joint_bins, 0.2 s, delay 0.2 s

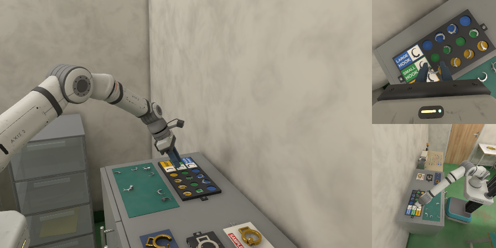R joints -45 57 67 -32 46 -97, 644 462 53, 45 -10 -89, -29 -96 -4, 31. Torso joints 565. Base. Camera 449 -590 599, 20 92 -34, 98 -20 2

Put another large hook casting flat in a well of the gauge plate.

132 139 111 128 127 119 68 128 128 128 128
